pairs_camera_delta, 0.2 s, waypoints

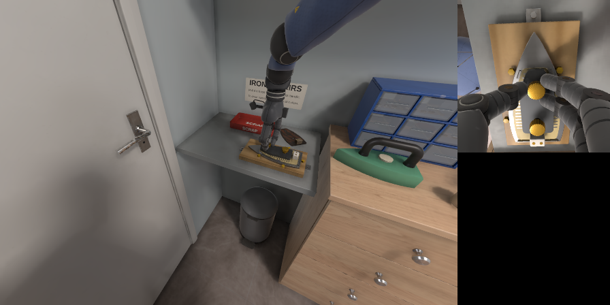R 154 -37 654, 1 79 61, 52 -52 67, 16, tips 0 -19 177, 15 19 178, -15 20 178. Base. Camera 1301, 0 -79 -62

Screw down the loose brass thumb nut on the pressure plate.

position x=-1 y=+0 z=+1 rotation rx=+0.0 ry=+5.9 rz=+4.7 grip=-16 thumb thumb_x=+0 thumb_y=+20 thumb_z=-9 index index_x=+0 index_y=-18 index_z=-7 middle middle_x=+0 middle_y=-16 middle_z=-6 | base forward=+0 left=+0 turn_left=+0.0
